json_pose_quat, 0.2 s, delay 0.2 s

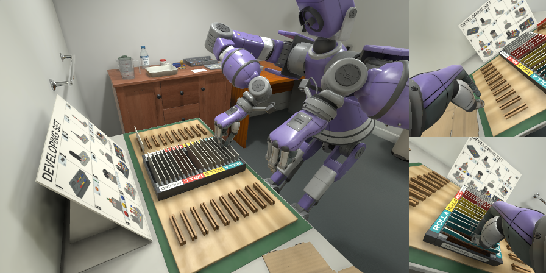R 485 -1 928, 14 0 -99, 98 -14 14, 0, tips 15 37 123, 16 55 125, 7 46 63, -10 43 56. L 494 259 1025, 0 0 -100, -100 0 0, 2, tips 15 -35 125, 16 -60 126, 6 -43 74, -10 -41 66. Base. Camera 824 536 1348, -38 -76 -52, -90 44 0
{"right": {"position": [0.485, -0.001, 0.928], "rotation": [0.046, 0.753, 0.654, 0.053], "gripper": 0.000, "thumb": [0.015, 0.037, 0.123], "index": [0.016, 0.055, 0.125], "middle": [0.007, 0.046, 0.063], "ring": [-0.010, 0.043, 0.056]}, "left": {"position": [0.494, 0.259, 1.025], "rotation": [0.001, 0.708, -0.707, 0.001], "gripper": 0.002, "thumb": [0.015, -0.035, 0.125], "index": [0.016, -0.060, 0.126], "middle": [0.006, -0.043, 0.074], "ring": [-0.010, -0.041, 0.066]}, "base": [0.000, 0.000, 0.000]}

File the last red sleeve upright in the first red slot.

{"right": {"position": [0.507, -0.019, 0.950], "rotation": [0.043, 0.750, 0.658, 0.047], "gripper": 0.002, "thumb": [0.016, 0.035, 0.123], "index": [0.015, 0.058, 0.125]}, "left": {"index": [0.016, -0.059, 0.126], "ring": [-0.010, -0.041, 0.065]}}
